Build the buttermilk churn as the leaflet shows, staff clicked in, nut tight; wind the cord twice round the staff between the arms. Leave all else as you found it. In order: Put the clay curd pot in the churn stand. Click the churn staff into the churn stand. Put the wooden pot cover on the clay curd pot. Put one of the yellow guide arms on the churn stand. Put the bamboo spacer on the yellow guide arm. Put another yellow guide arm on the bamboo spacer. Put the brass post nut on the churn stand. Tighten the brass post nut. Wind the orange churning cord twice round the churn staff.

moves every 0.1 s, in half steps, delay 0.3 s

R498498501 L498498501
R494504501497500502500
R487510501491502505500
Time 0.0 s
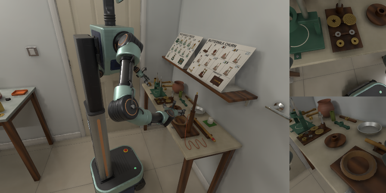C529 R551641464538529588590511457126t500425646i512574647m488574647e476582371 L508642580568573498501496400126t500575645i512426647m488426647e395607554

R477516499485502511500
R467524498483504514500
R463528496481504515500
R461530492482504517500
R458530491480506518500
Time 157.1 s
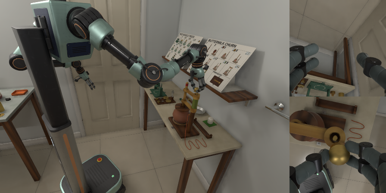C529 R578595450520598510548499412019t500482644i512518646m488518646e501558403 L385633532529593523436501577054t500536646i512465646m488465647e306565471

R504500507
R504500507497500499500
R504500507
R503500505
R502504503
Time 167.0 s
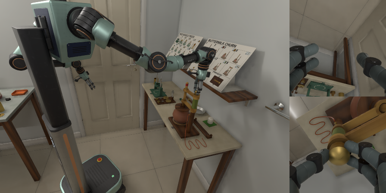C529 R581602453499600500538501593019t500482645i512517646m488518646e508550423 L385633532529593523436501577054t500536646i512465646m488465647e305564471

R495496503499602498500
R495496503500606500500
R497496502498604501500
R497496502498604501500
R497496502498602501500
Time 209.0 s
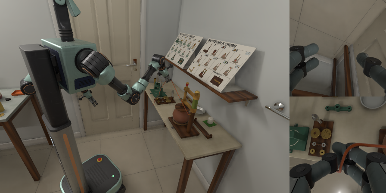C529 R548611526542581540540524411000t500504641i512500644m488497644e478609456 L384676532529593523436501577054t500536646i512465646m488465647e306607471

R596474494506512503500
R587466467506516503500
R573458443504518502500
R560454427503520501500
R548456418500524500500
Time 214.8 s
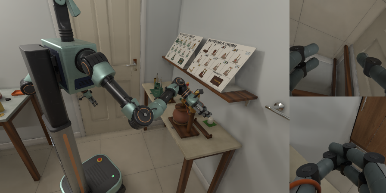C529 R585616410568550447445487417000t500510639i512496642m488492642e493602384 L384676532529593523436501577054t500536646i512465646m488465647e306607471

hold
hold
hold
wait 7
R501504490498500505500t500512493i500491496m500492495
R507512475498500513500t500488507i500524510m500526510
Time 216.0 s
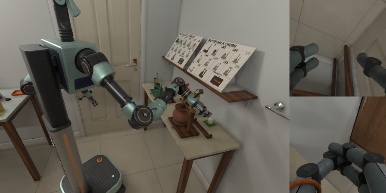C529 R585616410568550447445487417000t500510639i512496642m488491642e493602384 L384676532529593523436501577054t500536646i512465646m488465647e306607471

R515526457498502522500t500444513i500563509m500563511
R519540441497502531500t500421506i500572503m500570505
R517554433495500532500t500408500m500566503
R511562434495498528500t500434486i500541492m500545494
R501568440496496521500t500477491m500522494
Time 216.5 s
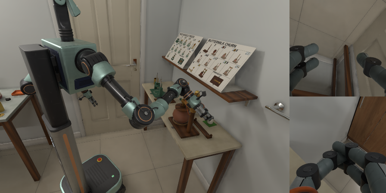C529 R587620404561557445446479418000t500503644i512510649m488503648e495598381 L384676532529593523436501577054t500536646i512465646m488465647e306607471

R491576448495492516500t500500499m500512496
R481578458494492510500t500508504
R476582465493492508500i500501500
R471572482495490503500
R468558500497490499500
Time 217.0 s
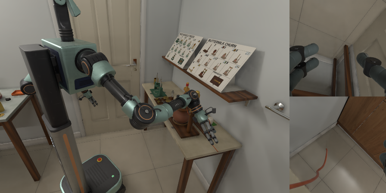C529 R589637389550566444454466418126t500419642i512573647m488572648e494595377 L384675532529593523436501577054t500536646i512465646m488465647e306607471

R466530529499490494500
R466500554501488486500
R462480575505484481500
R459466585506482478500
R456458589508482477500
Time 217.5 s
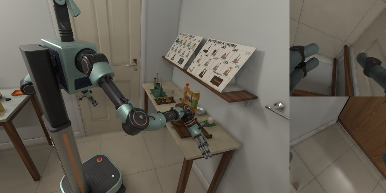C529 R581654388555564447462462416126t500425645i512574646m488574647e485601373 L384675532529593523436501577054t500536646i512465646m488465647e306607471

R456458589509482479500
R460456587509480479500
R460456587511480480500
R462456588513478479500
R465458589513478479500
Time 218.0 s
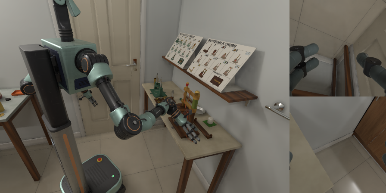C529 R570645411574555462471475408126t500425645i512574647m488574647e477607372 L384675532529593523436501577054t500536646i512465646m488465647e306607471

R469456591513478479500
R472456592514478480500
R473456594516478479500
R474458593516480479500
R475458594517480477500
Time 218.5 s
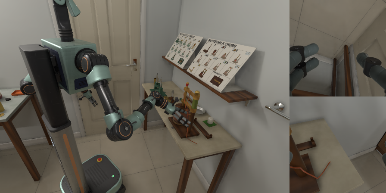C529 R562633435589542484487490401126t500425645i512574647m488574647e465619380 L384675532529593523436501577054t500536646i512465646m488465647e306607471

R476460592516480479500
R476462587514482480500
R476464583515484482500
R481474564513488486500
R488484539507492492500
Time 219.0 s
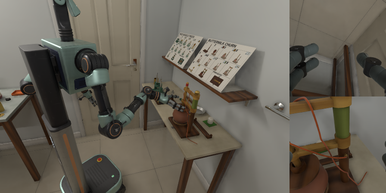C529 R555622460596526505504506400126t500425645i512574647m488574647e450629400 L384676532529593523436501577054t500536646i512465646m488465647e306607471

R494492517502496496500
hold
hold
hold
R499500498
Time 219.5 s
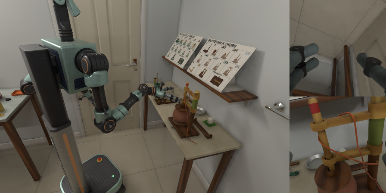C529 R552617473598517514512512401126t500425645i512574647m488574647e443631410 L384676532529593523436501577054t500536646i512465646m488465647e306607471

hold
R504500500500502500500
R513500499497506499500
R530498499493516499500
R547498501488526502500
R556498501486530503500
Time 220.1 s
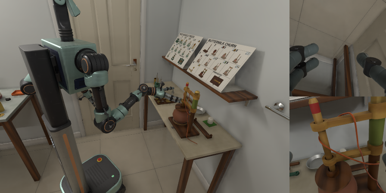C529 R553617473598517513511512401126t500425645i512574647m488574647e444631411 L384676532529593523436501577054t500536646i512465646m488465647e306607471

R555500499488526502500
R545500495492518502500
R535498492497508502500
R526498490
R517502490
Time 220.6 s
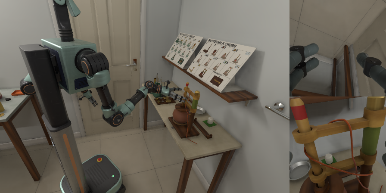C529 R566617472598518490490501401126t500425645i512574647m488574647e456629424 L384676532529593523436501577054t500536646i512465646m488465647e306607471

R509508495
R503514498
R499520498
R499524498
R499526498
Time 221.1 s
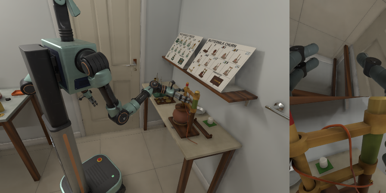C529 R571619471597519488488500401126t500425645i512574647m488574647e460628423 L384676532529593523436501577054t500536646i512465646m488465647e306607471

R497524499
R497524499
R499524498
R499522498
R498520501
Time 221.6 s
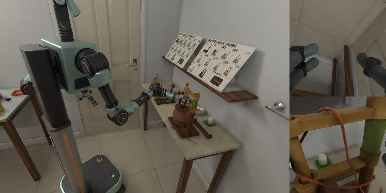C529 R571626471597519488488500401126t500425645i512574647m488574647e459629423 L384676532529593523436501577054t500536646i512465646m488465647e306607471

R494512506
R487500510
R479490512
R467482512502498499500
R458474508503492498500
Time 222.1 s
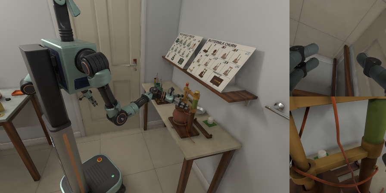C529 R571631472597519488488500401126t500425645i512574647m488574647e457629424 L384676532529593523436501577054t500536646i512465646m488465647e306607471

R453464502508482498500
R451456495512476498500
R451456491512474498500
R458462491511478499500
R472474495509484500500
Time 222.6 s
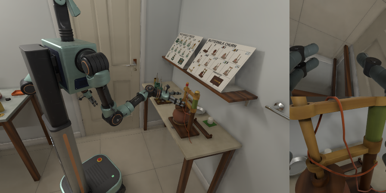C529 R562626474598519495494503400126t500425645i512574647m488574647e450630422 L384676532529593523436501577054t500536646i512465646m488465647e306607471

R486486499506492499500
hold
hold
hold
R499498498
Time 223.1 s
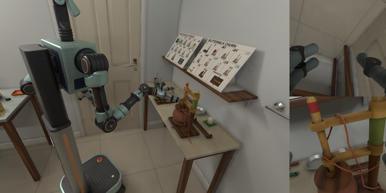C529 R553617473598517513511513401126t500425645i512574647m488574647e444631410 L384676532529593523436501577054t500536646i512465646m488465647e306607471

Rt500487493i500495501m500496500
Ri500481505m500483505
Ri500474506m500474506
Ri500474504m500474504
Ri500477502m500478502
Ri500483499m500484499
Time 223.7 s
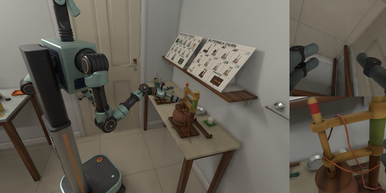C529 R553617473598517513511513401126t500414640i512563650m488564650e444631410 L384676532529593523436501577054t500536646i512465646m488465647e306607471

Ri500487498m500487498
Ri500491498m500490498
Ri500491497m500491497
Ri500492497m500492497
Rt500499499i500494496m500493496
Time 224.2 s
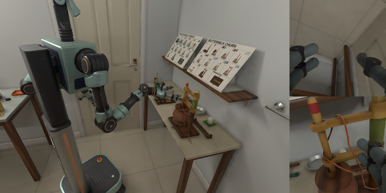C529 R553617473598517513511512401106t500412639i512534651m488535651e444631410 L384676532529593523436501577054t500536646i512465646m488465647e306607471

Rt500498499i500497498m500496498
Rm500498499
R504500502t500498499
R510502506500502500500
R524508514503506501500
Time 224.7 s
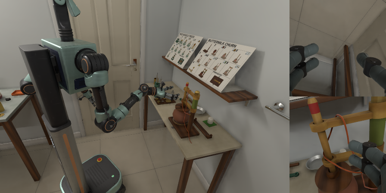C529 R553617473598517513511512401096t500410637i512523647m488523647e444631410 L384676532529593523436501577054t500536646i512465646m488465647e306607471

R541514523507510501500
R552516528508510502500
R554514527507510501500
R552508519505508502500
R548502512503504501500
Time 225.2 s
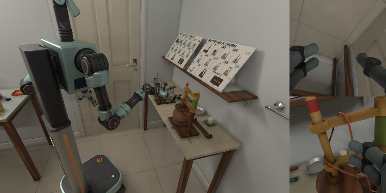C529 R561620478598517508505516401097t500409637i512523647m488523647e450631418 L384676532529593523436501577054t500536646i512465646m488465647e306607471

R542498501
R538500494
R538498490
R537498488
R537498488
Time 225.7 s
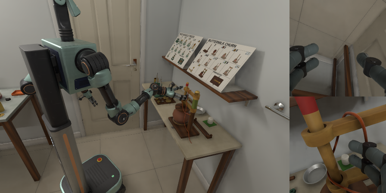C529 R574622480598517505502519402097t500409637i512523647m488523647e462628423 L384676532529593523436501577054t500536646i512465646m488465647e306607471

R536500491
R528498496
R518498499
R509498500
hold
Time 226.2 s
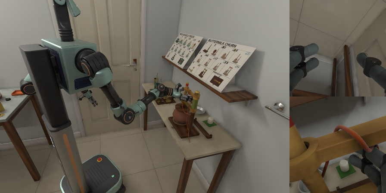C529 R584622478598517505502518402097t500409637i512523647m488523647e470625421 L384676532529593523436501577054t500536646i512465646m488465647e306607471

hold
hold
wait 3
R496498498
hold
hold
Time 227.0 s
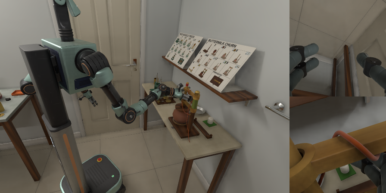C529 R585622478598517505502519402097t500409637i512523647m488523647e471625421 L384676532529593523436501577054t500536646i512465646m488465647e306607471

hold
Ri500495500m500495500
Ri500480494m500480494
Ri500478491m500478491
Ri500478490m500478490
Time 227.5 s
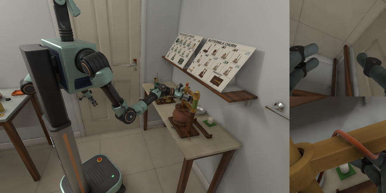C529 R585622478598517505502519402097t500409637i512523647m488523647e471625421 L384676532529593523436501577054t500536646i512465646m488465647e306607471

Ri500480488m500480488
Ri500482487m500482487
Ri500485487m500486488
Rt500501501i500491489m500492490
Rt500502501i500495490m500495491
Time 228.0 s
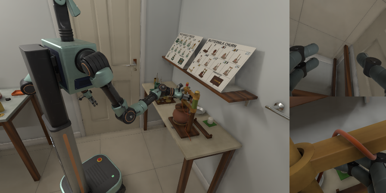C529 R585622478598517505502519402067t500409637i512493634m488493634e471625421 L384676532529593523436501577054t500536646i512465646m488465647e306607471

Rt500503501i500497492m500497492
Ri500498492m500498492
Ri500498492m500499492
Ri500499492m500499493
Ri500500493
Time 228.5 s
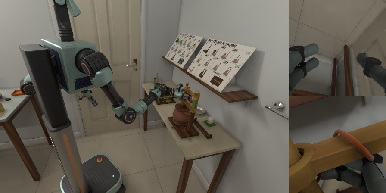C529 R585622478598517505502519402052t500412638i512480617m488481618e471625421 L384676532529593523436501577054t500536646i512465646m488465647e306607471

hold
Ri500500498
hold
R495494496
R493494492502496499500
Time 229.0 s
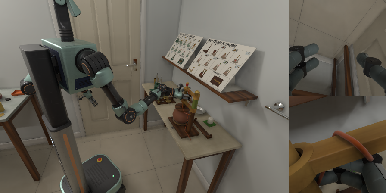C529 R585622478598518505502518402051t500412638i512479607m488481612e471625421 L384676532529593523436501577054t500536646i512465646m488465647e306607471

R486496487502490499500
R477496483500486500500t500500501
R468498484500480500500
R461498488500476500500t500501501
R456500491500478500500
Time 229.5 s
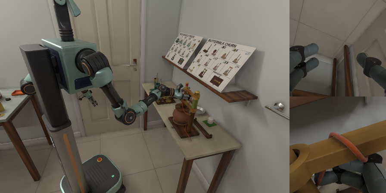C529 R584622476598517509506519402051t500412638i512479607m488481612e470625415 L384676532529593523436501577054t500536646i512465646m488465647e306607471

R453500494500480500500t500500499
R449500495500482500500t500499499
R447498496500484500500
R449500495500486500500
R459502496502488499500
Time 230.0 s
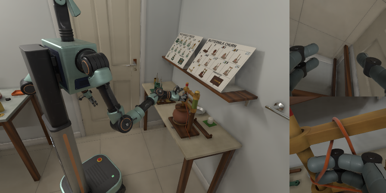C529 R574623474595517527524518405051t500412639i512479607m488481613e465625399 L385676532529593523436501577054t500536646i512465646m488465647e306607471

R470502496500492500500
R482500496500494500500
R489498497
hold
hold
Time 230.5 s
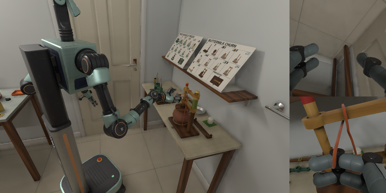C529 R563623474591517537534519408052t500411638i512480608m488480610e461624390 L384676532529593523436501577054t500536646i512465646m488465647e306607471

hold
hold
hold
hold
hold
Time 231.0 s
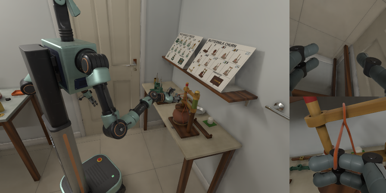C529 R563623474591517538535519408052t500411638i512480608m488480610e461624390 L384676532529593523436501577054t500536646i512465646m488465647e306607471

hold
hold
hold
hold
hold
